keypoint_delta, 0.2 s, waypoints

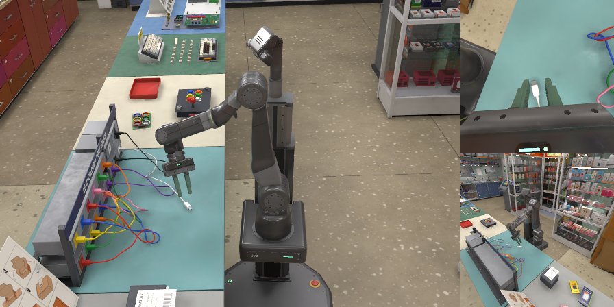R -206 1146 1510, 20 87 -46, -92 0 -39, 28. Base. Camera 1228, -2 54 84, 100 3 0

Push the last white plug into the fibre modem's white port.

R500504498500501501500501501 B500500500
